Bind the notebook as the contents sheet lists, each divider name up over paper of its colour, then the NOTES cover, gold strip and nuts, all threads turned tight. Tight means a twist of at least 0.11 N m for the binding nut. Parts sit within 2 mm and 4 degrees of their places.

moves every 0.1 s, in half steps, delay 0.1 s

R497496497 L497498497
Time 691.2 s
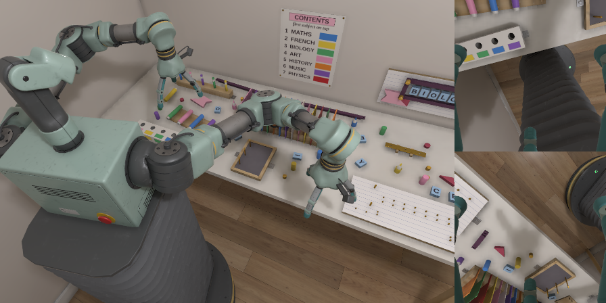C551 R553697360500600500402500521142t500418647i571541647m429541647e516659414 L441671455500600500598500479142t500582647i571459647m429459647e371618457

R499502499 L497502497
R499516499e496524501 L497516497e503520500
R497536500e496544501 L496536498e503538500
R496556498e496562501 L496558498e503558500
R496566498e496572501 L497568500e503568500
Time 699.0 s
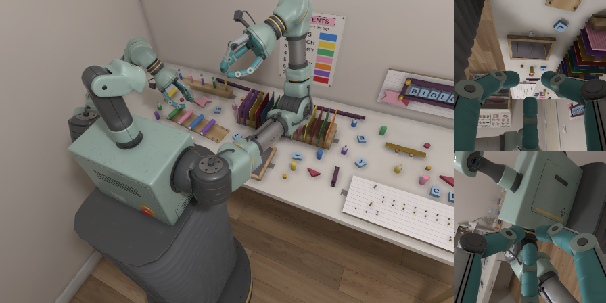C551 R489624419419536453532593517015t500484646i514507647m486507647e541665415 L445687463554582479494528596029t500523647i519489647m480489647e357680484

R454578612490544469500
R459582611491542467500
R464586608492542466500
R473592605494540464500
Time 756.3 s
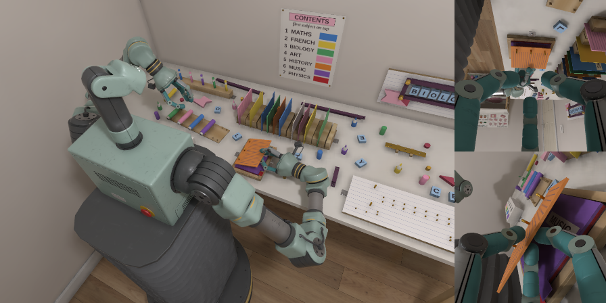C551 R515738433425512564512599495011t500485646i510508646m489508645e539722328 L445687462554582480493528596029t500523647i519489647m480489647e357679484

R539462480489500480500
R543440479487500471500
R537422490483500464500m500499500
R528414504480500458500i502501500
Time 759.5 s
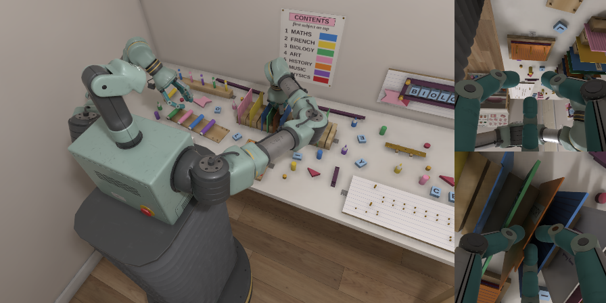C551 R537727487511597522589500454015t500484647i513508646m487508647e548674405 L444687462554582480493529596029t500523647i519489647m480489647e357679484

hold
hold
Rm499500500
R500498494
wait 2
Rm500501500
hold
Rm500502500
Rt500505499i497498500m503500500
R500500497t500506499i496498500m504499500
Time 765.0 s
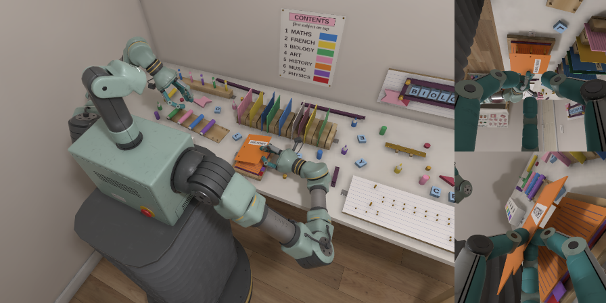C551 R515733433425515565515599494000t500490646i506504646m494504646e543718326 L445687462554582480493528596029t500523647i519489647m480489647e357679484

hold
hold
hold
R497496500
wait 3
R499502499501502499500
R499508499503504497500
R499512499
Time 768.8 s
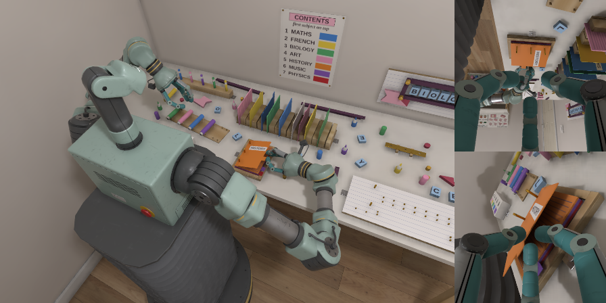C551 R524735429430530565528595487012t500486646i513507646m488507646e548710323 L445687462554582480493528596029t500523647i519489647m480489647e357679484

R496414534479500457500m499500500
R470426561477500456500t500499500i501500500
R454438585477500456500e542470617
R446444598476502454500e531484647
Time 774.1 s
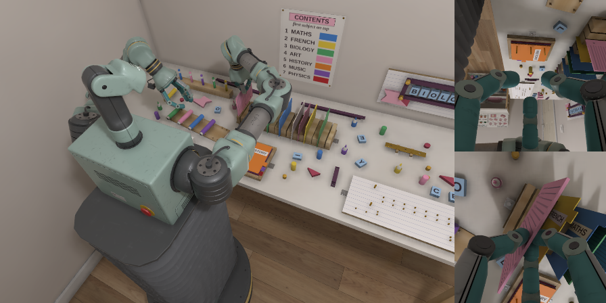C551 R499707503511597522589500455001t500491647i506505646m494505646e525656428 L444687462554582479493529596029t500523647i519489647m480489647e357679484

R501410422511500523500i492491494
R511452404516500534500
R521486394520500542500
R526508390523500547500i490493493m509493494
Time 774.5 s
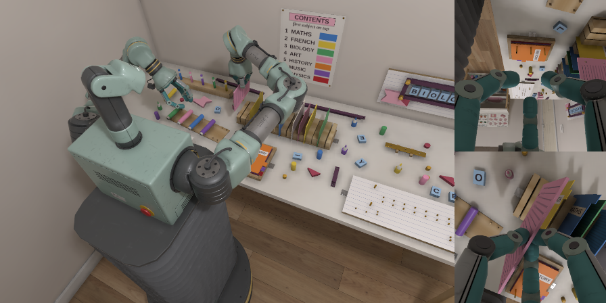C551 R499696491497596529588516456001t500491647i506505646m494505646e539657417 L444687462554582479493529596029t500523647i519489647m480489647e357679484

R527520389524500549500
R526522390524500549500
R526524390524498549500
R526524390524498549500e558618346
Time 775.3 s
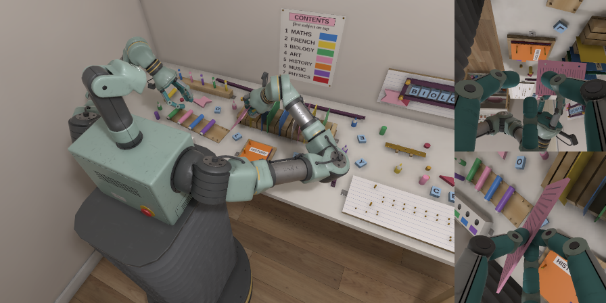C551 R505704459453572551566567467001t500491647i506505646m494505646e560691371 L444687462554582479493529596029t500523647i519489647m480489647e357679484

R528552419523498547500
R527560427523498547500
R529566431524500549500
R529568434524500549500
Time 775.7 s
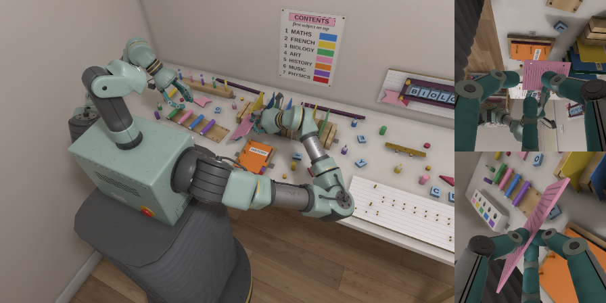C551 R509712448436551558547585478001t500491647i506505646m494505646e558702347 L445687462554582479493529596029t500523647i519489647m480489647e357679484

R530568436524502549500
R530568436524502549500
R529568437524502546500
R523566445520500539500
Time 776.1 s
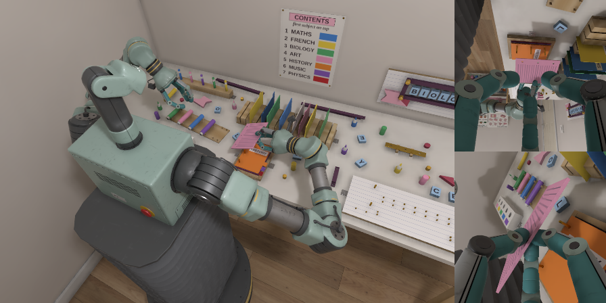C551 R513722438427525564524596489001t500491647i506505646m494505646e549712331 L445687462554582480493528596029t500523647i519489647m480489647e357679484

R515564458516500529500
R509556475509500519500
R503546486
R500530494
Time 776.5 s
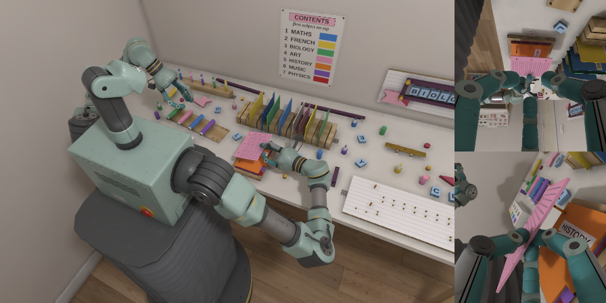C551 R516731433425511565511599496001t500491647i506505646m494505646e542719327 L445687462554582480493528596029t500523647i519489647m480489647e357679484

R497516497
hold
hold
hold
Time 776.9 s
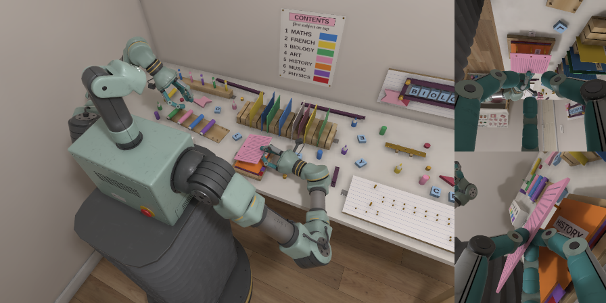C551 R516733433425511565511599496001t500491647i506505646m494505646e541719327 L445687462554582480493528596029t500523647i519489647m480489647e357679484

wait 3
R497498500
R496496501
hold
R497496500
hold
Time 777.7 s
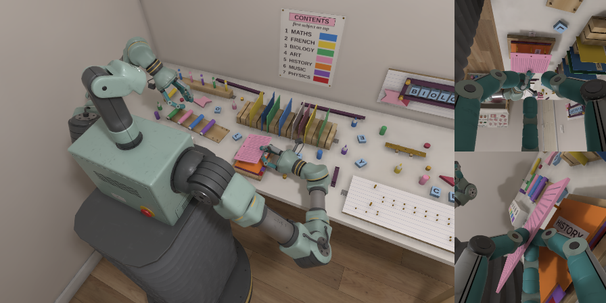C551 R515733433425511565511599496001t500491647i506505646m494505646e541720327 L445687462554582480493528596029t500523647i519489647m480489647e357679484

R499498499
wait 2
R500500497502498496500
R503504497500498492500
R503508497
R501510499
R499512499
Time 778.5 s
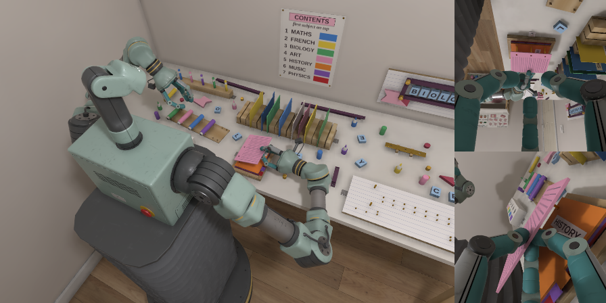C551 R516734433425513564514599496001t500491647i506505646m494505646e542719327 L445687462554582480493528596029t500523647i519489647m480489647e357679484

R497514500499498499500
R496518498
R494520500499500496500
R497516500
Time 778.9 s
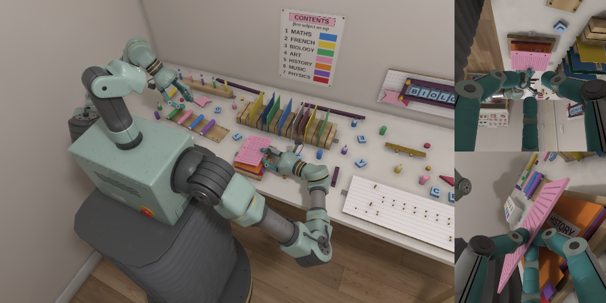C551 R516737433424514564515599496001t500491647i506505646m494505646e542720328 L445687462554582480493528596029t500523647i519489647m480489647e357679484

hold
R499504499499500499500
hold
R499498499
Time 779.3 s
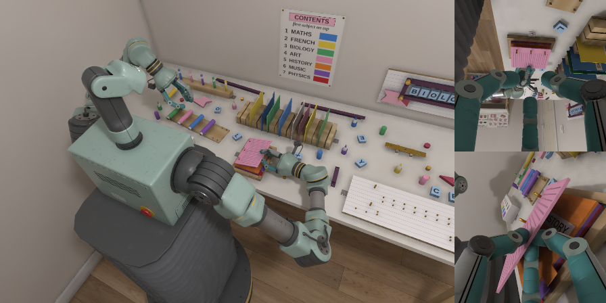C551 R515739433425515564516599495001t500491647i506505646m494505646e541720328 L445687462554582480493528596029t500523647i519489647m480489647e357679484

hold
Rt500507496i493494495m507495495
Rt500503499i497498499m502498499
Rt500499500i501500500m499500500
Rt500498500i502501500m498501500
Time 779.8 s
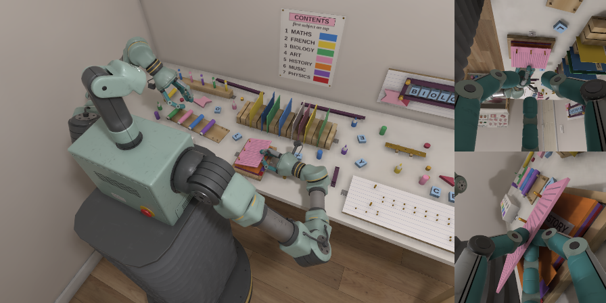C551 R515739433425516564516599495002t500490647i506506647m493506646e541720328 L445687462554582480493528596029t500523647i519489647m480489647e357679484

Rt500497500i503501500m497501500
Rt500496500i504502500m496502500
Rt500496499i506502500m495502500
Rt500498499m495501500
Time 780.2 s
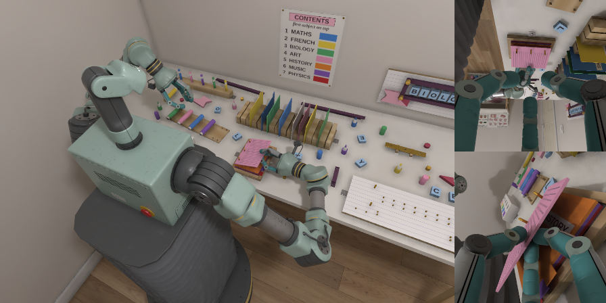C551 R515739433425516564516599495010t500486647i509508647m490507646e541720328 L445687462554582480493528596029t500523647i519489647m480489647e357679484

hold
hold
R500496497
R513492490497500494500i500499500
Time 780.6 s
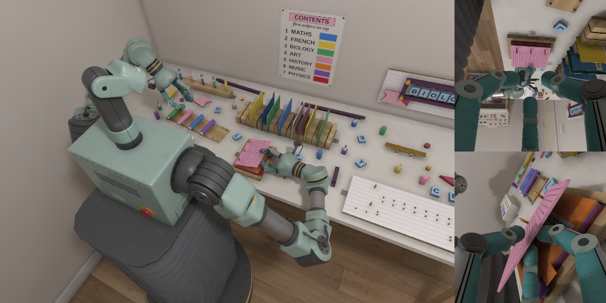C551 R516739433425516564516599495016t500484646i513509647m486508646e541720328 L445687462554582480493528596029t500523647i519489647m480489647e357679484

R529482484493500487500
R540460478489500477500e540448484
R543434479485500467500
R543416490481500460500
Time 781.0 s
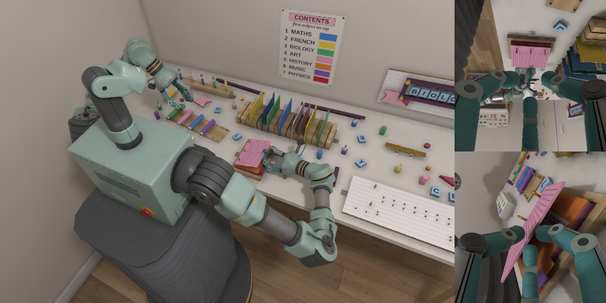C551 R521735431427526563525596490016t500484646i513508647m486508646e546713326 L445687462554582480493528596029t500523647i519489647m480489647e357679484

R541412505477500456500m501499500
R542422524476502454500
R544434538477502453500
R545444545477502453500
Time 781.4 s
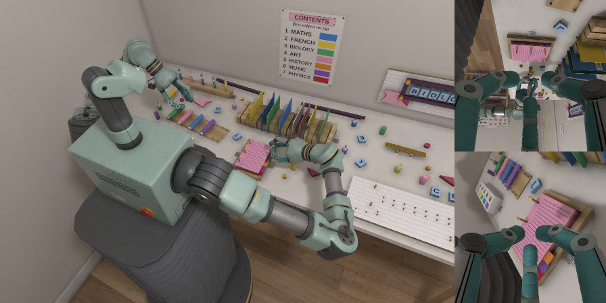C551 R527724433435549558547586479015t500484646i513508647m486508646e557699329 L445687462554582480493528596029t500523647i519489647m480489647e357679484

R550448549476502451500
R548448551476502451500
R549448552476502451500
R549452555477502450500
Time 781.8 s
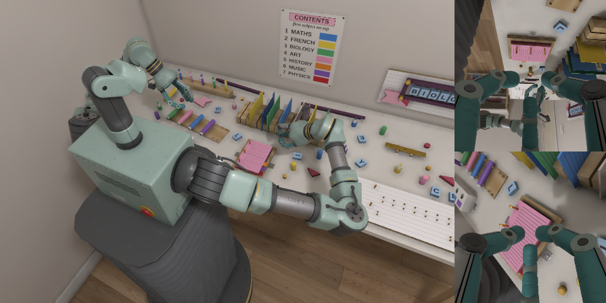C551 R535717440451571551566568469015t500484646i513508647m487508646e563690341 L445687462554582480493528596029t500523647i519489647m480489647e357679484

R551458559477502450500
R555468569477504450500
R557478578476504451500
R560486587476502451500
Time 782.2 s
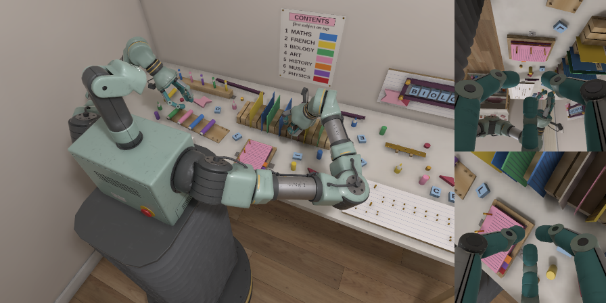C551 R544713450472587541580545461015t500484646i513508647m487508646e565682358 L445687462554582480493528596029t500523647i519489647m480489647e357679484

R563492589476502451500
R563496592477502450500
R563500589477502450500
R554516581480502456500
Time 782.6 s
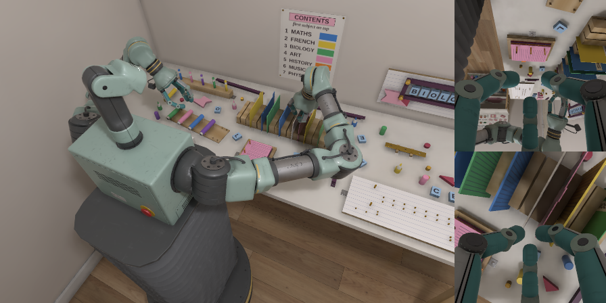C551 R555713464495595529588518456015t500484646i513508647m487508646e563673378 L445687462554582480493528596029t500523647i519489647m480489647e357679484

R546534566483500464500
R531552545489500477500
R518560527495500486500e475530540
R510560513
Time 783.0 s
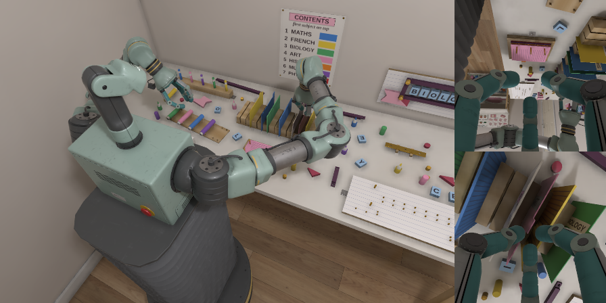C551 R562720473510597522589501455015t500484646i513508647m487508646e559672390 L444687462554582480493529596029t500523647i519489647m480489647e357679484

R504550507
R501532501
R499516501
hold
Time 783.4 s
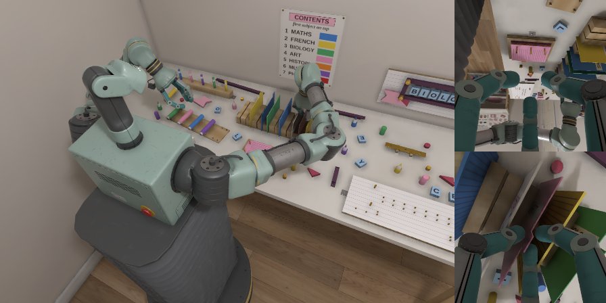C551 R562726474511597522589500455015t500484646i513508647m487507646e557676390 L445687462554582480493528596029t500523647i519489647m480489647e357679484

hold
hold
hold
R500502497t500504500i496498500m504498500
R499504499
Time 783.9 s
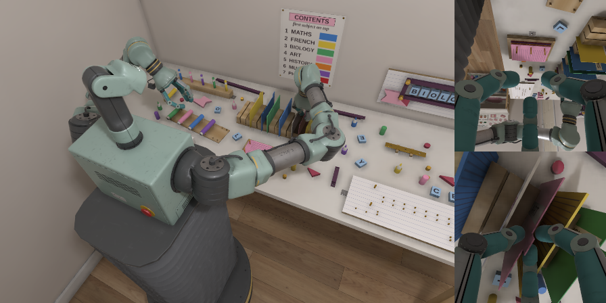C551 R562727474511597522589500455013t500485646i513507647m487507646e557676390 L444687462554582480493528596029t500523647i519489647m480489647e357679484

R499506499t500504500i496497500
R499504499t500504500i495497500m504498500
Rt500504500m504498500
Rt500499500i495497500m504498500
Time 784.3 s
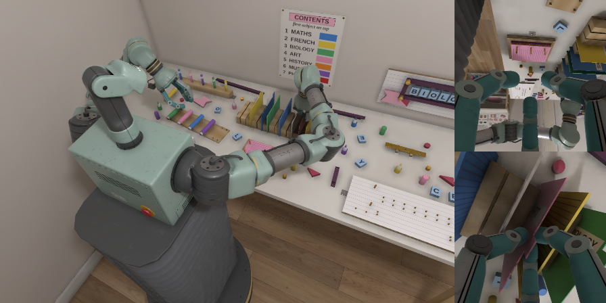C551 R562728474511597522589500455003t500490647i508505647m492505647e557677391 L444687462554582480493529596029t500523647i519489647m480489647e357679484

Rt500502499i497498498m501499499
Rt500505497i494496495m505497496
Rt500509496i490494493m509495494
R499492499t500509496i490494493m510494494
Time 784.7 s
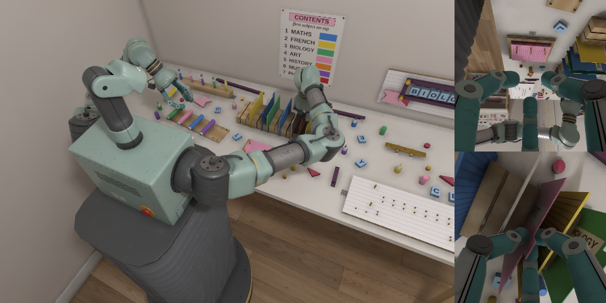C551 R562728474511597522589500455001t500490646i506504646m493504646e557677390 L445687462554582480493529596029t500523647i519489647m480489647e357679484

R499472499
R497444497
R496410493
R492384486
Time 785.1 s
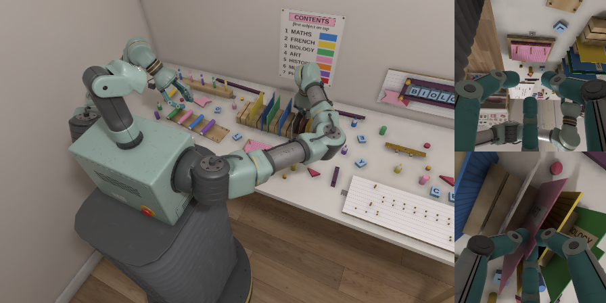C551 R562722474511597522589500455000t500491646i506504646m493504646e558673391 L445687462554582480493529596029t500523647i519489647m480489647e357679484

R489364477
R484360468501500501500
R472378455505500511500e518446472
R459404445509500521500e521480455
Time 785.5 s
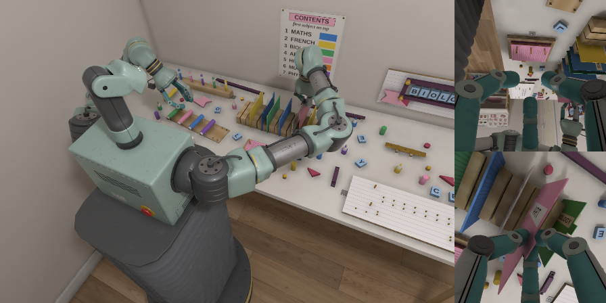C551 R560702470510597523589501455000t500491646i506504646m494504646e561662388 L444687462554582480493529596029t500523647i519489647m480489647e357679484

R447446438515500533500e524520438
R441482435519500540500
R437508433523500544500
R437520433523500547500
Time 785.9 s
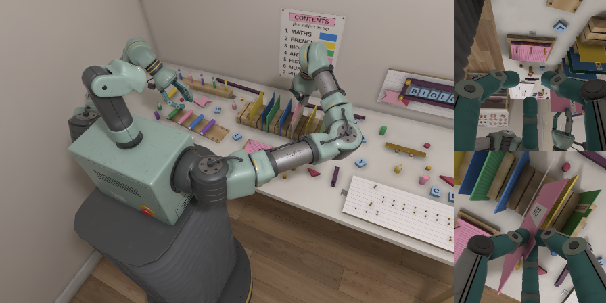C551 R551697461493595531587522456000t500491646i506504646m494504646e564666377 L444687462554582479493529596029t500523647i519489647m480489647e357679484

R437522433523500547500
R435522435523500547500
R435522435524498549500
R435524435524498549500
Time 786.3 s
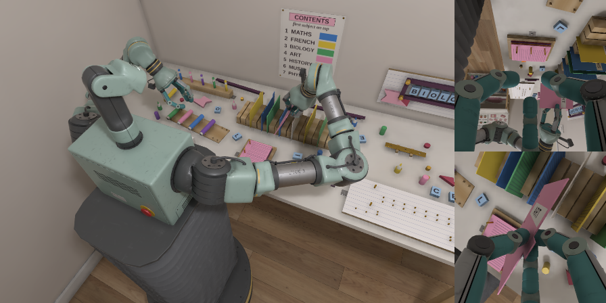C551 R541700452470585543579547460000t500491646i506504646m494504646e566678362 L445687462554582479493529596029t500523647i519489647m480489647e357679484

R437528436524500549500
R438532440523500547500
R443542449523500547500
R446552457524500546500e464582416
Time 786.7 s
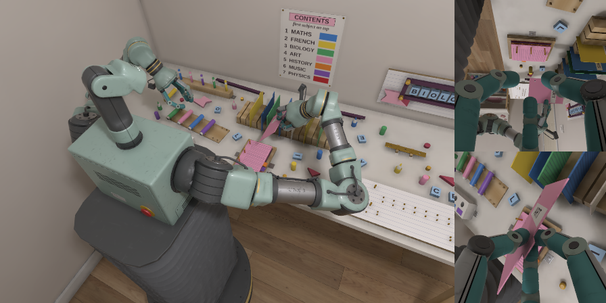C551 R531705443450569553564570468000t500491646i506504646m494504646e563689346 L445687462554582480493528596029t500523647i519489647m480489647e357679484

R452560463524500546500
R454566466524500549500
R457568469524500549500
R457568469524500549500
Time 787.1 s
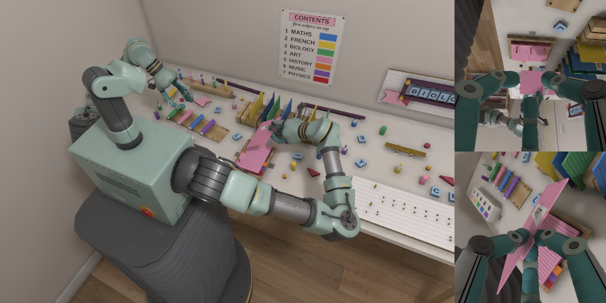C551 R523714438435547560544587479000t500491646i505504646m494504646e556702335 L445687462554582480493528596029t500523647i519489647m480489647e357679484

R457568469524500546500
R458568471523500544500
R465566475519500537500
R472564482513500529500
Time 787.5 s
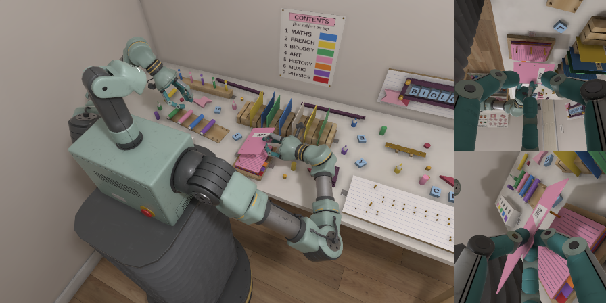C551 R517724434427523564522597490000t500491646i505504646m494504646e545716328 L445687462554582480493528596029t500523647i519489647m480489647e357679484

R482556490508500517500
R489546494
R494530497
hold
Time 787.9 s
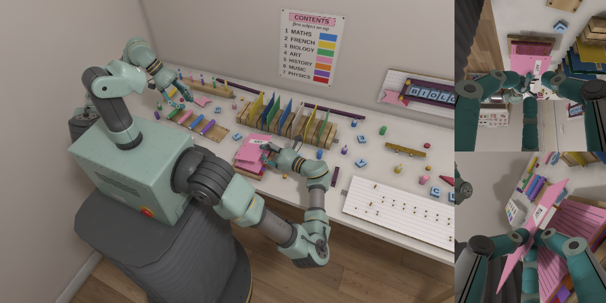C551 R515732433426515565515599494000t500491646i505504646m494504645e540721327 L445687462554582480493528596029t500523647i519489647m480489647e357679484

hold
hold
hold
R500502497503498500500
R501508499504498502500
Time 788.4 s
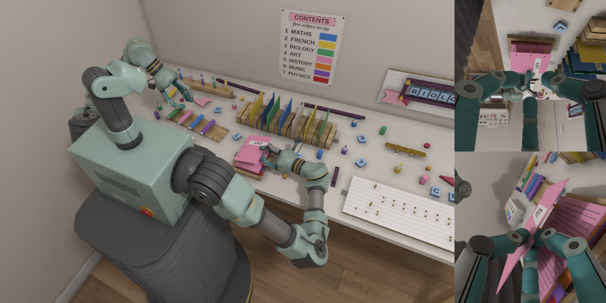C551 R515733433425515565515599494000t500491646i505504646m494504646e539722327 L445687462554582480493528596029t500523647i519489647m480489647e357679484

R501510499
R501512499
R499512499501500501500
R499514499
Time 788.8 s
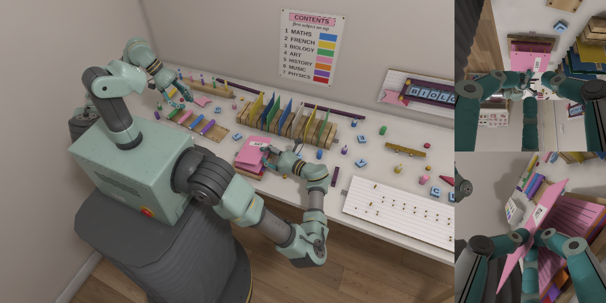C551 R516735433425513565514599496000t500491646i505504646m494504645e539723328 L445687462554582480493528596029t500523647i519489647m480489647e357679484

R497518500500500500500
R497520500500500497500
R497516500499500496500
hold
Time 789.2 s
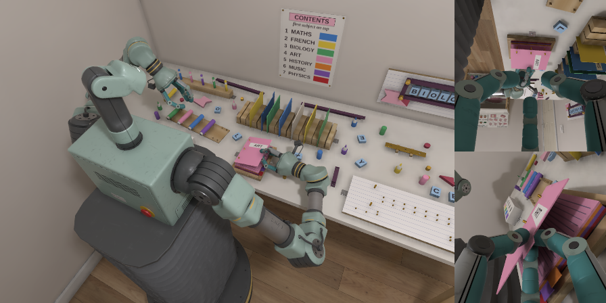C551 R515738433425514565515599496000t500491646i505504646m494504645e538724328 L445687462554582480493528596029t500523647i519489647m480489647e357679484

hold
R499500499
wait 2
Rt500506496i492495495m507495495
Rt500501498i498498498m502499498
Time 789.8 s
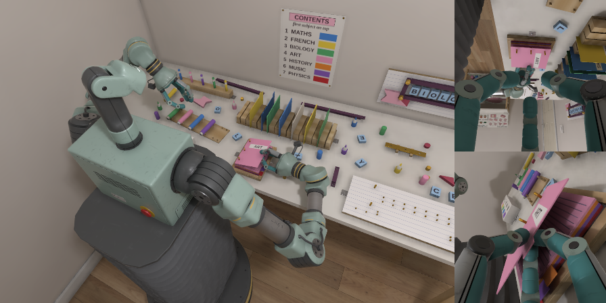C551 R515739433425515565515599495000t500491646i505504646m493504645e538723328 L445687462554582480493528596029t500523647i519489647m480489647e357679484

Rt500496500i506502500m495502500
Rt500494501i508504501m493504501
Rt500494501
Rt500497500
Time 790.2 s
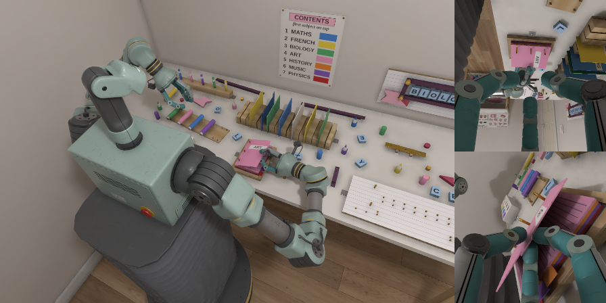C551 R515739433425515565515599495013t500485647i512507646m488507646e538723328 L445687462554582480493528596029t500523647i519489647m480489647e357679484

R506494495499500499500
R520490486497500494500
R537480478495500489500
R552470473492500483500
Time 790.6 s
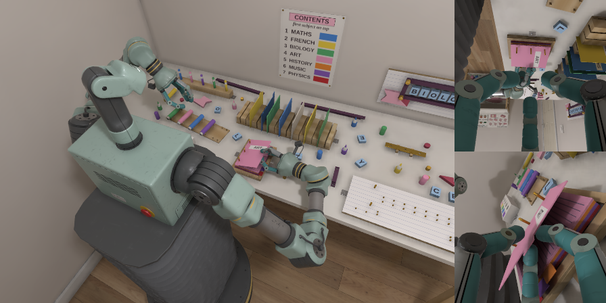C551 R518738432426517564517598494015t500484646i514508647m486508646e540722327 L445687462554582480493529596029t500523647i519489647m480489647e357679484

R555448473488500476500
R547424480484500468500e560420482
R533412497481500460500e565414499
R516416523479500457500
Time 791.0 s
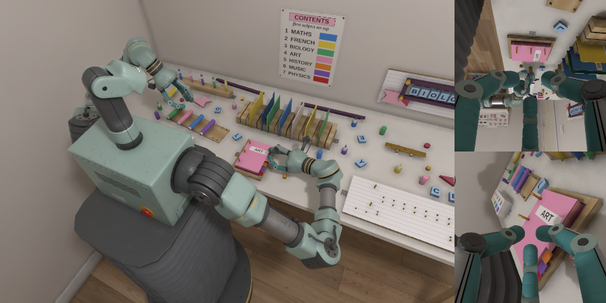C551 R525730429429533563532594487015t500484646i514508647m486508646e548710324 L445687462554582480493528596029t500523647i519489647m480489647e357679484

R504430545477500456500
R497442564476502454500
R494450572477502453500
R491452575477502453500
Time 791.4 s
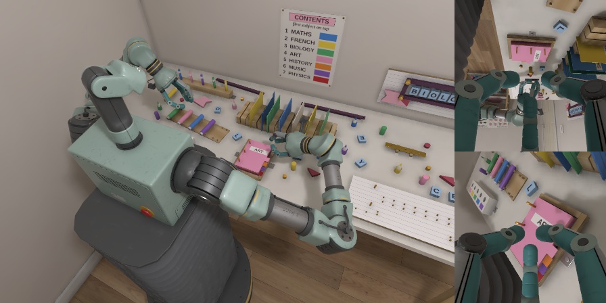C551 R526721437440556557553581476016t500484646i514508647m486508646e557700334 L445687462554582480493528596029t500523647i519489647m480489647e357679484

R491454578477502453500
R491454578477502453500
R492456582477502453500
R493460586479502451500
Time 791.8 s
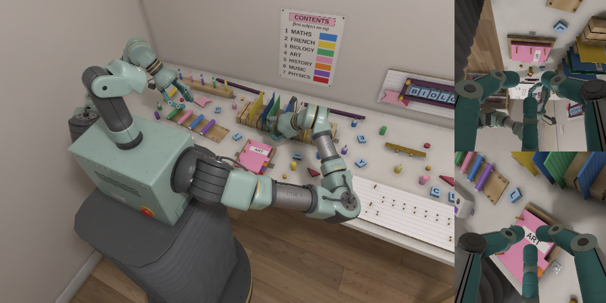C551 R526715449456576549570563466016t500484646i514508647m486508646e562693354 L445687462554582480493528596029t500523647i519489647m480489647e357679484

R497470593477502453500
R504478601479502451500
R507488606477502453500
R508492611477502453500
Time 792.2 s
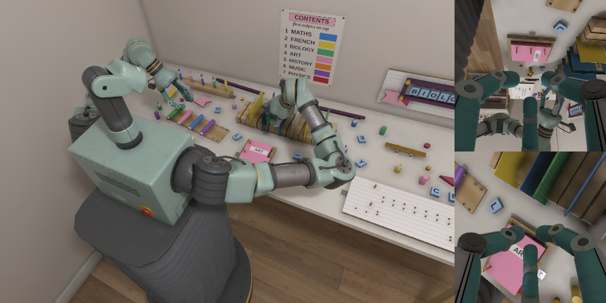C551 R527713464477589539582539459016t500484646i514508647m486508646e561684377 L445687462554582480493528596029t500523647i519489647m480489647e357679484

R510496612477502453500
R511498613479502451500
R511510602480502456500
R510528587484502463500
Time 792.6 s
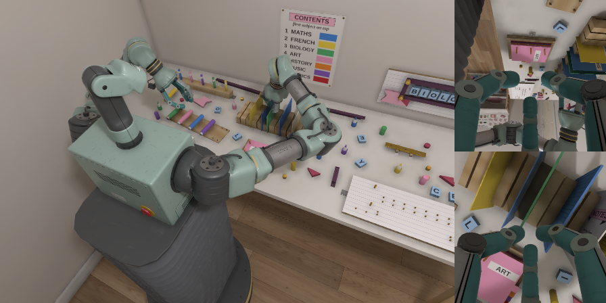C551 R529713481499596527588513455016t500484646i514508647m486508646e553672400 L444687462554582480493528596029t500523647i519489647m480489647e357679484

R510546563488500473500e444480575
R507558537e463496546
R505558520e478508523
R505552509
